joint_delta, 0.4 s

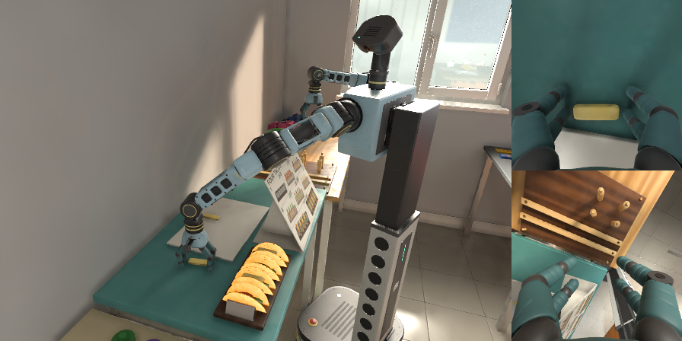R joints 91 52 -81 108 -86 99 8, 454 -199 1147, 0 0 -100, -67 -74 0, 53, tips 19 -35 131, 19 35 131, -19 35 131, -19 -35 131. L joints 39 83 -86 56 -68 49 0, 286 674 854, -2 3 -100, 82 57 0, 79, tips 19 48 131, 19 -47 131, -19 -48 131, -19 48 131. Torso joints 824. Base. Camera -494 1212 1629, 62 -66 -42, -72 -69 1

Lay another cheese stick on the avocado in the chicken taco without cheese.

R500499500499500500500501t500500500i500500500m500500500r500500500 L500499500500499499501490t500495500i500505500m500506500r500494500 B500500500
